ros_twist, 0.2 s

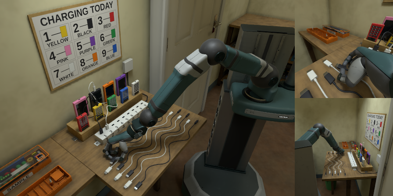R 472 -595 -1, 57 -5 -82, -9 -100 0, 4, tips 18 33 107, 19 58 109, 7 44 67. Base. Camera 1011 -327 749, -79 -18 -59, -22 98 0

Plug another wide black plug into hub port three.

twist: {linear: {x: -0.001, y: -0.002, z: 0.083}, angular: {x: 0.00, y: 0.00, z: 0.00}}
gripper: {position: 0.000}
thumb: {thumb_x: 0.002, thumb_y: -0.014, thumb_z: 0.006}
index: {index_x: 0.000, index_y: 0.010, index_z: 0.003}
middle: {middle_x: 0.000, middle_y: 0.000, middle_z: -0.007}
cmd_vel: {linear: {x: 0.000, y: 0.000}, angular: {z: 0.00}}
